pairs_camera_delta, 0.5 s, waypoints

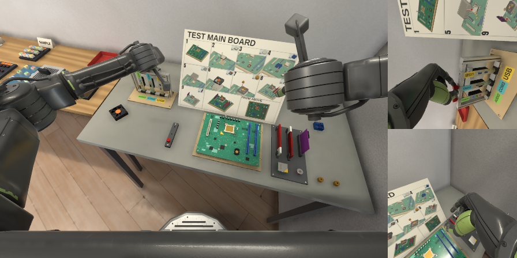R 245 -97 441, -9 -1 100, 97 -23 9, 19, tips 15 23 125, 15 70 125, 6 44 74, -10 40 66, -21 39 60. L -185 -249 691, -58 5 81, -58 68 -45, 0, tips 16 -35 123, 17 -57 125, 7 -43 71, -10 -40 63, -21 -40 57. Base. Head 0 56. Camera 586, 0 -56 -83

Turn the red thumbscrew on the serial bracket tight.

R: position x=+0 y=+0 z=+0 rotation rx=+0.0 ry=+0.0 rz=+0.0 thumb thumb_x=+0 thumb_y=+0 thumb_z=+0 index index_x=-1 index_y=-1 index_z=+0 middle middle_x=+0 middle_y=+0 middle_z=-1 ring ring_x=+0 ring_y=+0 ring_z=+0 little little_x=+0 little_y=+0 little_z=-1 | L: position x=+0 y=+1 z=+0 rotation rx=+0.0 ry=+7.8 rz=+11.9 grip=+1 thumb thumb_x=+4 thumb_y=-29 thumb_z=-14 index index_x=+5 index_y=+31 index_z=-17 middle middle_x=+0 middle_y=+0 middle_z=-5 ring ring_x=+0 ring_y=+0 ring_z=-5 little little_x=+0 little_y=-1 little_z=-3 | base forward=+0 left=+0 turn_left=+0.0
